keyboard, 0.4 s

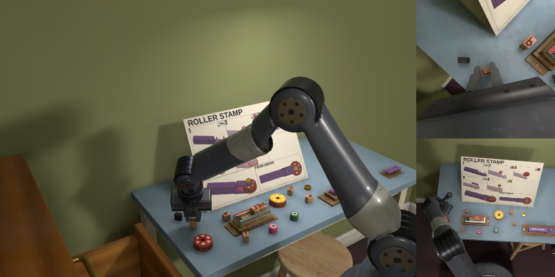R -47 708 973, 2 91 41, 100 -2 0, 21. Base. Camera 743, 0 42 91, 100 0 0

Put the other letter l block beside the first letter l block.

> d4 r52 k1 e5 j3 x21
